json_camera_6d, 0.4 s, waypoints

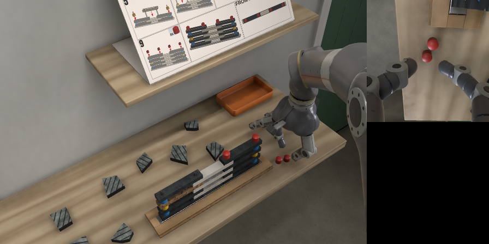R 291 71 1014, 5 68 73, -55 -59 59, 29, tips 0 -27 176, 30 117 164, 0 25 178, -30 119 162. Base. Camera 847, -6 -70 -72
{"arm": {"position": [0.291, 0.071, 1.014], "rotation": [-0.837, 0.429, -0.341, -0.545, -0.595, 0.590], "gripper": 0.029, "thumb": [0.000, -0.027, 0.176], "index": [0.030, 0.117, 0.164], "middle": [0.000, 0.025, 0.178], "ring": [-0.030, 0.119, 0.162]}, "base": [0.000, 0.000, 0.000]}

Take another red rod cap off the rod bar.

{"arm": {"position": [0.253, 0.023, 0.947], "rotation": [-0.837, 0.427, -0.342, -0.545, -0.594, 0.592], "gripper": 0.030, "thumb": [0.000, -0.028, 0.176], "index": [0.030, 0.124, 0.158], "middle": [0.000, 0.026, 0.178], "ring": [-0.030, 0.125, 0.157]}, "base": [0.000, 0.000, 0.000]}
